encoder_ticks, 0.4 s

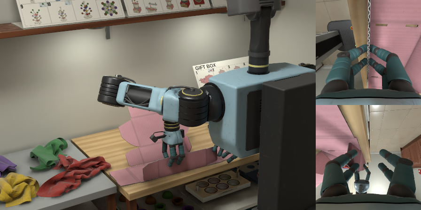R joints 61 71 -99 126 -84 29 41, 333 -90 50, 6 73 -68, -100 8 0, 48, tips 19 -32 131, 19 32 131, -19 32 131, -19 -31 131. L joints 96 34 -118 113 -92 66 73, 381 108 51, -5 1 -100, 100 -7 -5, 0, tips 19 6 130, 19 -7 130, -19 -7 130, -19 5 130. Torso joints 739. Base. Camera -972 952 827, 82 -47 -32, -51 -86 -3
2745,2852,926,3487,1089,2373,2513,48,19,-32,131,19,32,131,-19,32,131,-19,-31,131,3145,2439,702,3337,1003,2804,2879,0,19,6,130,19,-7,130,-19,-7,130,-19,5,130,739,0,0,2048

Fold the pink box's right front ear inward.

2604,2757,1039,3346,1414,2332,2159,48,19,-32,131,19,33,131,-19,32,131,-19,-33,131,3141,2435,699,3334,996,2801,2884,0,19,-18,114,19,30,100,-19,29,102,-19,-28,104,738,0,0,2048
